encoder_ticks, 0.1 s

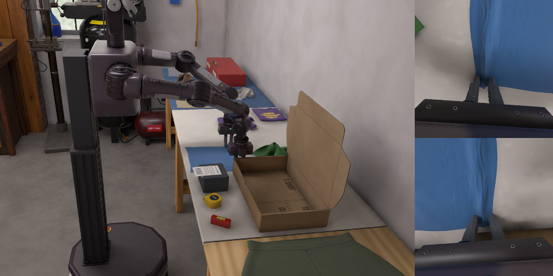R joints 85 5 -124 49 -59 18 50, 596 -102 14, 0 0 -100, 100 1 0, 22. L joints 85 9 -123 52 -59 15 49, 593 123 14, 0 0 -100, -100 0 0, 16. Torso joints 768. Base. Camera 157 -1594 902, 17 89 -43, 99 -17 4
3011,2106,632,2601,1379,2250,2612,22,3013,2152,652,2641,1375,2220,2603,16,768,0,0,2048

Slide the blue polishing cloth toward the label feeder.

3010,2113,635,2615,1382,2241,2617,12,3012,2158,654,2651,1376,2214,2606,11,768,0,0,2048
